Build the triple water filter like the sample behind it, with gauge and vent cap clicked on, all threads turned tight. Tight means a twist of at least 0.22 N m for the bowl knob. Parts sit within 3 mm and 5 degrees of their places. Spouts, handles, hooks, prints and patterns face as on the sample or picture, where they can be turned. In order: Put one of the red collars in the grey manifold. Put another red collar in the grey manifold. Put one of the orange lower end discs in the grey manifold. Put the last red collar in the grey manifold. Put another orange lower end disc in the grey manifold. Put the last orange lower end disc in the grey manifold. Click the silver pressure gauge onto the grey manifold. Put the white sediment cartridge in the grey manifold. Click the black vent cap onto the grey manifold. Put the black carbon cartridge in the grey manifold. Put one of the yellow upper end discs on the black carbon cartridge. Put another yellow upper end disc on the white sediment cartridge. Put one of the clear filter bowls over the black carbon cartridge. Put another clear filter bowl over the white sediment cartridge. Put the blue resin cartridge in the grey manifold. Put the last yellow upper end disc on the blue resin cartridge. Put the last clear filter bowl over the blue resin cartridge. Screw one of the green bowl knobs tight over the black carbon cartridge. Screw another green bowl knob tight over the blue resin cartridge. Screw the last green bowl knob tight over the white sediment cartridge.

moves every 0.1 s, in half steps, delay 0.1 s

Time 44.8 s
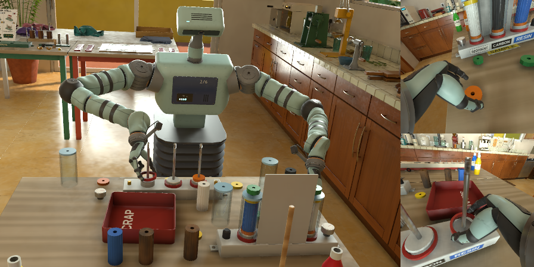C522 R467661558555577466447500415035t513506605i513570605m506538553e389612623 L595671550453587482464500593038t513496605i513427605m505464562e621626653

hold
hold
hold
R503500499
R505502498
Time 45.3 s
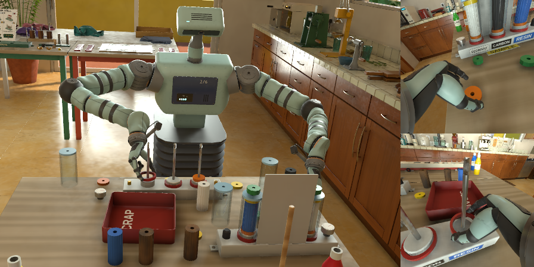C522 R467661558555577466447500415035t513506605i513570605m506538553e389612623 L595671550453587482464500593038t513496605i513427605m505464562e621626652

R503504499
R499506502
R499506504
R501506503
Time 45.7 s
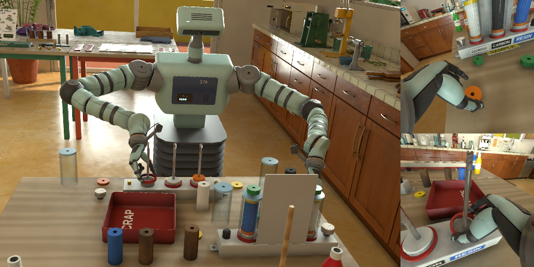C522 R467663558555577466447500415035t513506605i513570605m506538553e390614623 L595671550453587482464500593038t513496605i513427605m505464562e621626652

R501506503
R499506502
R499504502
hold
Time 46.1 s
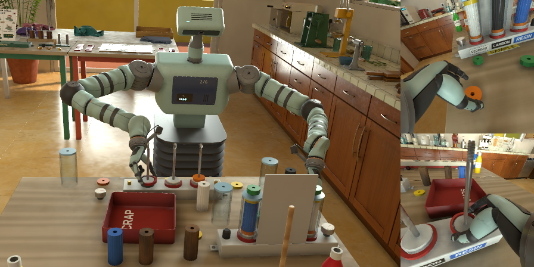C522 R468665558555577466447500415035t513506605i513570605m506538553e390615623 L595671550453587482464500593038t513496605i513427605m505464562e621626652

hold
hold
R497506501 L499508502
R497514501t500519498i502481497 L501518503t500498500i500502500
R499508502t500507500i501493500 L499522502t500496500i500504500
